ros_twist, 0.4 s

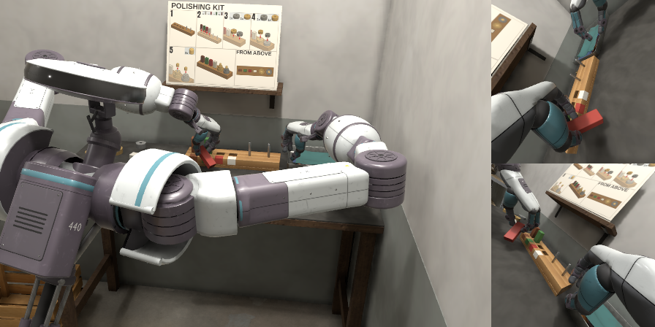R 882 -249 909, 24 29 -93, 60 71 38, 25, tips 21 35 153, 30 80 155, 5 81 154. L 781 55 902, 18 30 -94, -90 43 -4, 25, tips 22 -35 153, 30 -80 154, 6 -80 154. Base. Camera -619 -655 1582, 84 33 -43, 37 -93 3

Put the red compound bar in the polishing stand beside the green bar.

right_twist: {linear: {x: 0.000, y: 0.000, z: 0.000}, angular: {x: 0.00, y: 0.00, z: 0.00}}
right_gripper: {position: 0.025}
right_thumb: {thumb_x: 0.000, thumb_y: 0.000, thumb_z: 0.000}
right_index: {index_x: 0.000, index_y: 0.000, index_z: 0.000}
right_middle: {middle_x: 0.000, middle_y: 0.000, middle_z: 0.000}
left_twist: {linear: {x: 0.022, y: -0.015, z: 0.020}, angular: {x: 0.38, y: -0.15, z: -0.36}}
left_gripper: {position: 0.010}
left_thumb: {thumb_x: 0.000, thumb_y: 0.000, thumb_z: 0.000}
left_index: {index_x: 0.000, index_y: 0.000, index_z: 0.000}
left_middle: {middle_x: 0.000, middle_y: 0.000, middle_z: 0.000}
cmd_vel: {linear: {x: 0.000, y: 0.000}, angular: {z: 0.000}}
